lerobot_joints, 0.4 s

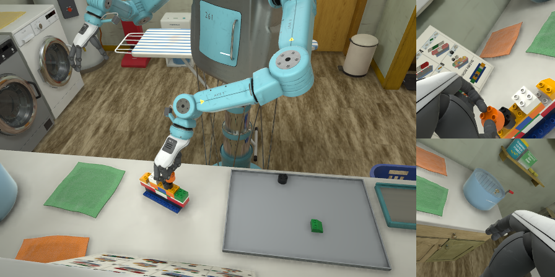R joints 30 45 -18 116 38 -89 30, 476 -308 282, 0 0 -100, 100 0 0, 96, tips 15 -12 123, 21 106 124, 4 106 125. L joints 69 38 -97 87 33 -60 84, 542 221 126, 0 1 -100, -98 -22 0, 8, tips 18 -30 107, 18 -62 108, 7 -45 63. Torso joints 508. Base. Camera 823 729 794, -48 -56 -68, -73 68 -5
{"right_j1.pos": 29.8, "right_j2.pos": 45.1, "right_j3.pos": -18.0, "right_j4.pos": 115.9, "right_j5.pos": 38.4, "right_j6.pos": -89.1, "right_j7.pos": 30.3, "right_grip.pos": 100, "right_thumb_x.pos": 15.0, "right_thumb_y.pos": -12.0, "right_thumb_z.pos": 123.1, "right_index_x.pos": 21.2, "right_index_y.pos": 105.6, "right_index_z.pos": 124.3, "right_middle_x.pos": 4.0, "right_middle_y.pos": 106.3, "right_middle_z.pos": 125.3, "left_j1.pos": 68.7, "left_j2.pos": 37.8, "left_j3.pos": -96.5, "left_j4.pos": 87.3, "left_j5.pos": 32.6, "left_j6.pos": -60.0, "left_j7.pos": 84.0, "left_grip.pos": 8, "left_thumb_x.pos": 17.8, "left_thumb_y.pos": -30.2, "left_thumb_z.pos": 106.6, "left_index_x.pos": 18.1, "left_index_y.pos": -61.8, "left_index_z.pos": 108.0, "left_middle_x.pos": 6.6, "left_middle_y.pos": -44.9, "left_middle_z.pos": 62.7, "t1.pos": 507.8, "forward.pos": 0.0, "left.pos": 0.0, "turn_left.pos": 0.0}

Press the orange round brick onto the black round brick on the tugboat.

{"right_j1.pos": 29.7, "right_j2.pos": 45.1, "right_j3.pos": -17.9, "right_j4.pos": 115.8, "right_j5.pos": 38.4, "right_j6.pos": -89.0, "right_j7.pos": 30.2, "right_grip.pos": 100, "right_thumb_x.pos": 15.0, "right_thumb_y.pos": -12.0, "right_thumb_z.pos": 123.1, "right_index_x.pos": 21.2, "right_index_y.pos": 105.6, "right_index_z.pos": 124.3, "right_middle_x.pos": 4.0, "right_middle_y.pos": 106.3, "right_middle_z.pos": 125.3, "left_j1.pos": 68.7, "left_j2.pos": 36.1, "left_j3.pos": -96.2, "left_j4.pos": 85.4, "left_j5.pos": 32.6, "left_j6.pos": -59.5, "left_j7.pos": 83.4, "left_grip.pos": 5, "left_thumb_x.pos": 17.6, "left_thumb_y.pos": -32.0, "left_thumb_z.pos": 105.4, "left_index_x.pos": 18.6, "left_index_y.pos": -57.1, "left_index_z.pos": 105.8, "left_middle_x.pos": 6.6, "left_middle_y.pos": -44.9, "left_middle_z.pos": 62.6, "t1.pos": 507.8, "forward.pos": -0.1, "left.pos": 0.1, "turn_left.pos": 0.0}
